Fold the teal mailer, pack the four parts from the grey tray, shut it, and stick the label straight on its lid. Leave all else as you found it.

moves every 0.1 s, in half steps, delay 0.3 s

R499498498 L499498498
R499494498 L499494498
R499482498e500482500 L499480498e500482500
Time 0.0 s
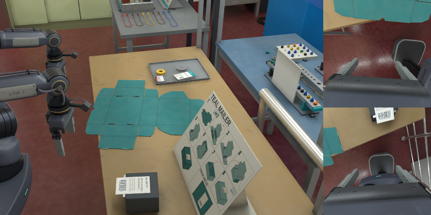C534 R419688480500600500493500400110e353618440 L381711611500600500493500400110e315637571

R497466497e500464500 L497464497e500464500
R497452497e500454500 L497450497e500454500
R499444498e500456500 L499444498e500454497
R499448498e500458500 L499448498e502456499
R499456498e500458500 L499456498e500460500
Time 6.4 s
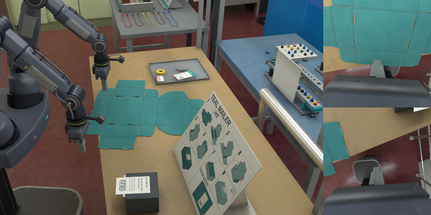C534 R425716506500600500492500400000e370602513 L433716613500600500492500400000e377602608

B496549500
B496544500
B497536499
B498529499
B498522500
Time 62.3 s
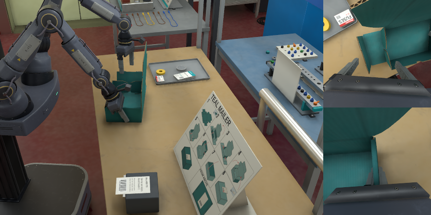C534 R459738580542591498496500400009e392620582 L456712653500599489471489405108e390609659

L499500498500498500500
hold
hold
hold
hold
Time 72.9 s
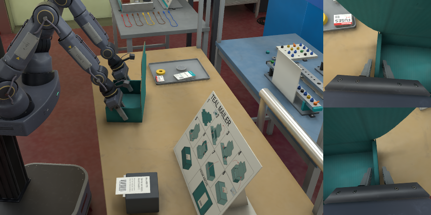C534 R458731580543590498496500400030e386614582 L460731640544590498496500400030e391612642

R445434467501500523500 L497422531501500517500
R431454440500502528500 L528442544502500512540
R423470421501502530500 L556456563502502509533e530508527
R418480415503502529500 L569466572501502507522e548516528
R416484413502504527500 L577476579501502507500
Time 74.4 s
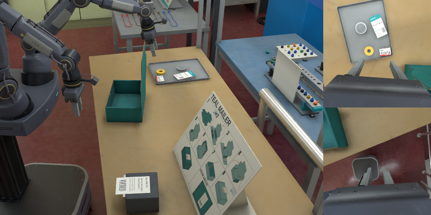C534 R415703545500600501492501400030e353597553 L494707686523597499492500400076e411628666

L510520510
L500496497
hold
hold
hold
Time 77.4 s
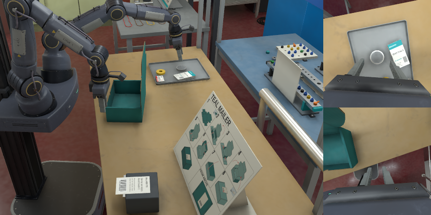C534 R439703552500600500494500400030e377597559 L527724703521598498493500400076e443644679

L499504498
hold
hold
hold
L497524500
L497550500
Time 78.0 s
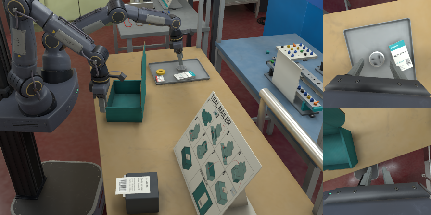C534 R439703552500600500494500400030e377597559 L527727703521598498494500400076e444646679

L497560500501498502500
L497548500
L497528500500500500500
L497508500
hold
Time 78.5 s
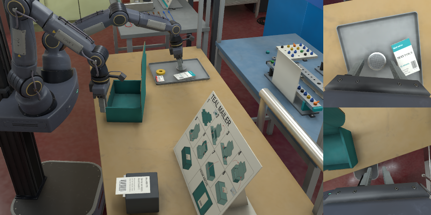C534 R439703552500600500494500400030e377597559 L527737703520598499494500400076e445650679

L499498498500500500476
hold
L497498500
hold
hold
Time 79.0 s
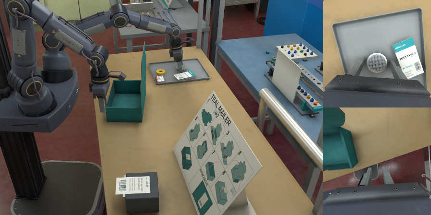C534 R439703552500600500494500400030e377597559 L527739703520598499494500400070e446652680

hold
L497498500500500500494
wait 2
L499458498
L493420498502500499500
L474402490
L448412481
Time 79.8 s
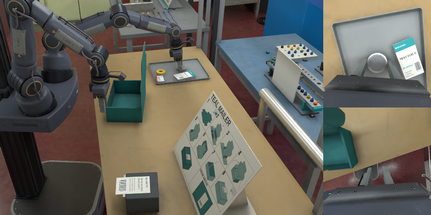C534 R439703552500600500494500400030e377597559 L527737703520598499494500400057e445651679

L422418471e441394468
L404428462500500500500e425392465
L396434458e416398470
L396438455e413410476
L397446447e411422477
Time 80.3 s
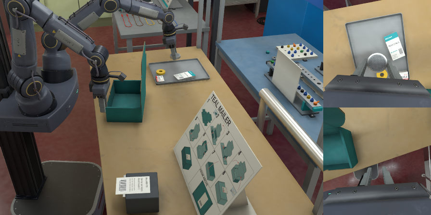C534 R439703552500600500494500400030e377597559 L515716698521598499494501400057e436632675

L398456436e409432477
L403470422e414446474
L412480411e420458472
L419490404498498501500e428468469
L419496398
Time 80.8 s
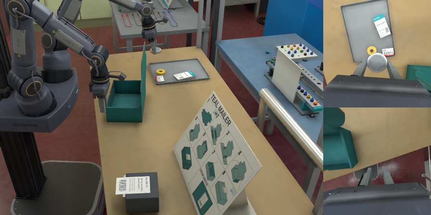C534 R439703552500600500494500400030e378597559 L486702682522598499494500400057e407605667

L422500398
L425502399
L434506397501498502500
L449512390
L484522389
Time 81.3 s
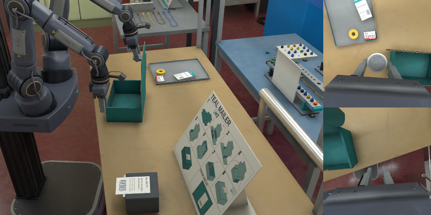C534 R439703551500600500494500400030e378597559 L466701656522598499495500400057e389598659

L518538395
L537556413
L539572434e560546428
L526580466
L511588486
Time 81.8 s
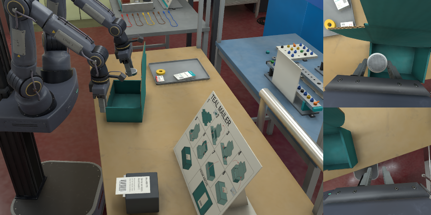C534 R439703551500600500494500400030e378597559 L464710628520598500496501400057e392603641

L504592499
L501588504499500498500
L500568503
L497548503499500498510
L498524501499500498507
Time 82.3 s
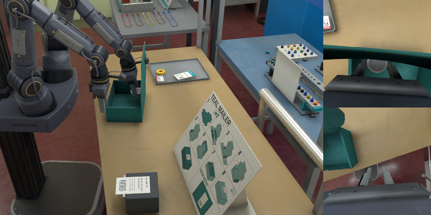C534 R439703551500600500494500400030e378597559 L468733623521598500496501400057e406615631

hold
L498498501500500500500
hold
hold
hold
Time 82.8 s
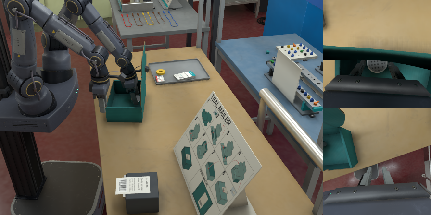C534 R439703551500600500494500400030e378597559 L468739623521598499496500400064e410618630

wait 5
L498458504
L498418504
L498400501
L497402503
L489400509498498501500
L477396519498496501500
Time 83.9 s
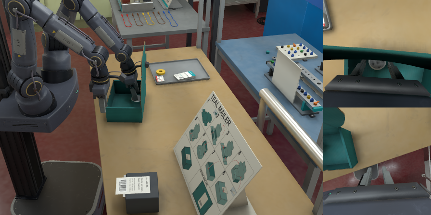C534 R439703551500600500494500400030e378597559 L468728624521598499496500400064e402611633

L458402534501494502500e423460542
L447406546501490502500e415462548
L453412559500486500500
L471416572500484500500
L510438585501482502500
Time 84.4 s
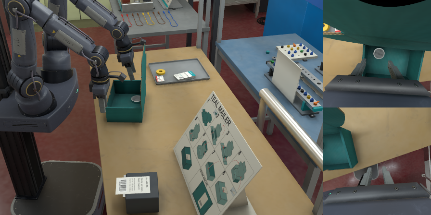C534 R439703551500600500494500400030e377597559 L462702629521598500500500400064e384600645

L549464592501478502500
L575484591503478500500
L586494587502478499500
L589502580502480499500
L591508580500480500500
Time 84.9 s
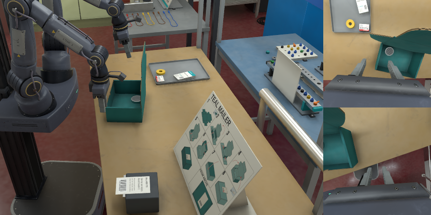C534 R439703551500600500494500400030e378597559 L464686649520598503516499401064e382597655

L592522569500484500500
L596536561500486497500e603550491
L596554548500488497500
L593564535500490497500
L590572525499494498500
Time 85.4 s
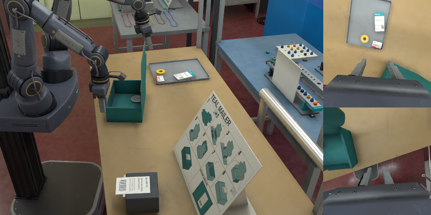C534 R439703552500600500494500400030e377597559 L488689669519598507533500406064e407606653

L589576520499494498500
L590578519500494497500
L589578518500494497500
L581574517
L568568514499496498500
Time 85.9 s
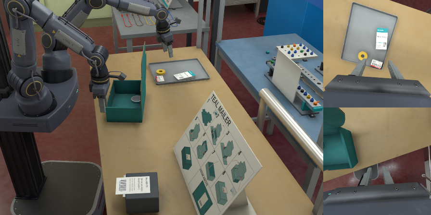C534 R439703552500600500494500400030e377597559 L513707678518598508540500408064e432627656

L545558507
L520546502
L506526498
L500508497502500499500
hold
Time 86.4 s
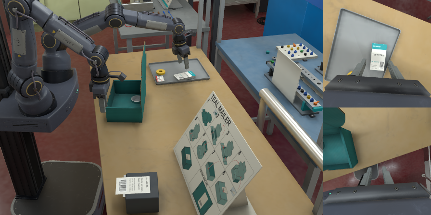C534 R439703552500600500494500400030e377597559 L529724682518598508544500410064e444647661

hold
hold
hold
L495524497
L495548494
L495558494
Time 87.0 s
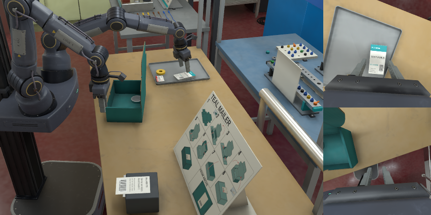C534 R439703552500600500494500400030e377597559 L530728681518598509543500410064e445649661

L497546497
L497526500500500497500
hold
hold
L500498500500500500487
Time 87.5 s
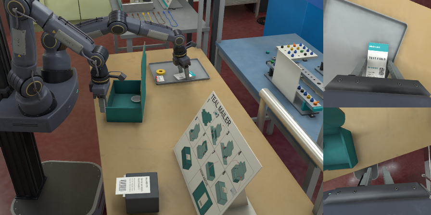C534 R439703552500600500494500400030e377597559 L530738680518598509543500410064e447654660

hold
L497498500
hold
hold
hold
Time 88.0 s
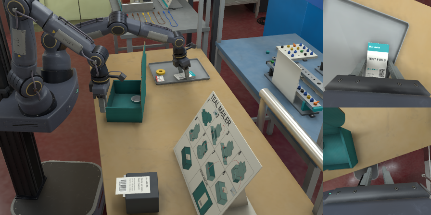C534 R439703552500600500494500400030e377597559 L530739680519598509543500410062e447654660

L498498501500500500493
L498498501500500500504
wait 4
L497460500e495486494
L493424498e487464493
L478402492500498500500e474438487
L457408489498494501500e462424479
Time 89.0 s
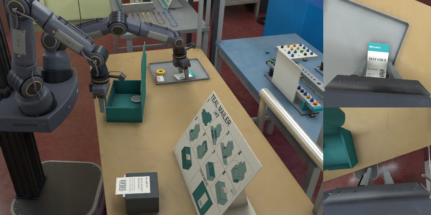C534 R439703552500600500494500400030e377597559 L530739680519598509544500410056e447654660

L434412482498490501500
L416420476501488502500
L408420472501488502500
L405420472501488502500
L406422473501488502500
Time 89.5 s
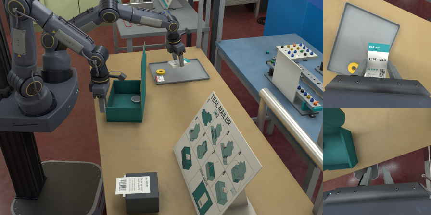C534 R439703552500600500494500400030e377597559 L518714677519598510549499413056e434631653

L408424472500486500500
L407430468500484500500
L403436457500482503500e406452471
L402448446500478503500e409466461
L403462435501472502500e409476455
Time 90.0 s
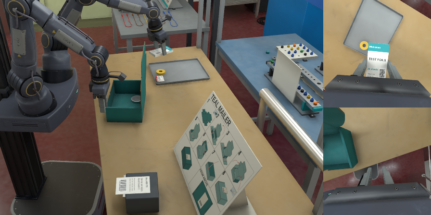C534 R439703552500600500494500400030e378597559 L493694669518598512559499419056e410610647

L408480425501468502500e415486453
L410490418501468502500e421498448
L411496413501466502500e420506444
L413498416500466500500e423510447
L412500414500466500500
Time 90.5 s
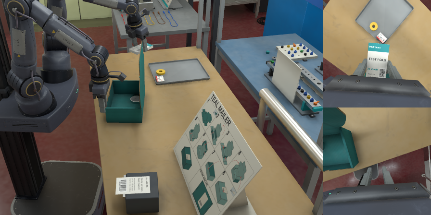C534 R439703551500600500494500400030e378597559 L471686653514598515575500434056e391604638

L415500415500466500500
L421510410500464500500
L435522408498464501500
L464546405498464501500
L498566412500466500500
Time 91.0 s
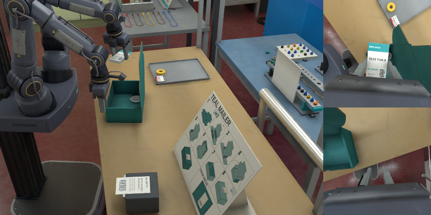C534 R439703551500600500494500400030e378597559 L449686630509598519592499460056e369607625

L525580423500472500500e546568429
L541588433498478501500e559570436
L539592453497484500500
L529592469497488500500
L516592482
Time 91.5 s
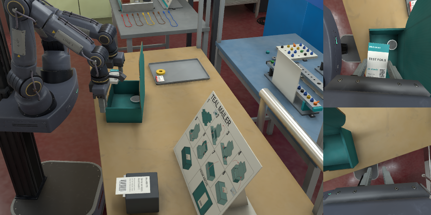C534 R439703551500600500494500400030e378597559 L445701607502598522599500488056e368620608

L508590494499498498500
L500588500
L498584504e518544478
L500566503
L498544501499500498510
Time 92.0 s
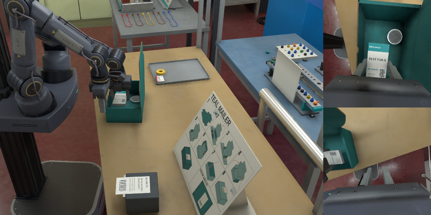C534 R439703551500600500494500400030e377597559 L451726601500598521600501496056e379634598

L498522501499500498507
hold
hold
hold
hold
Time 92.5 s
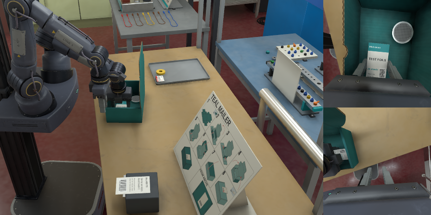C534 R439703551500600500494500400030e378597559 L451739601501598521600500496059e382642595

L498458501
L498416501
L500396503
L497398505501502502500e479458522
L483400511501504502500e469456525
L467400519500508500500e454448532
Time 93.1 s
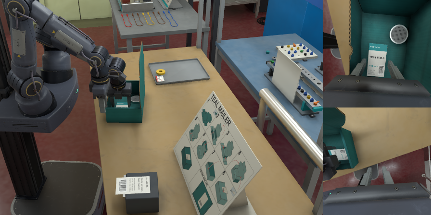C534 R439703551500600500494500400030e378597559 L451730601501598521600500496063e381637597

L446404531500512500500e435442540
L435416537501514502500e430444547
L453450525e461450547
L483482511e501458543
L498498504e521462542
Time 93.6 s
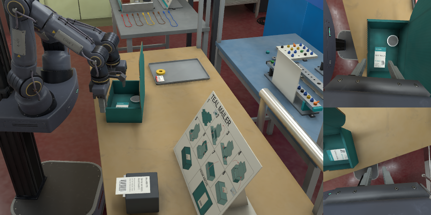C534 R439703551500600500494500400030e378597559 L445704604502598520600500491063e369623605

L497498503500502500503e524464545
L471470516500506500500e497452569
L441436532500512500500e466436600
L423414542499518498500e441438615
L421410546500518500500
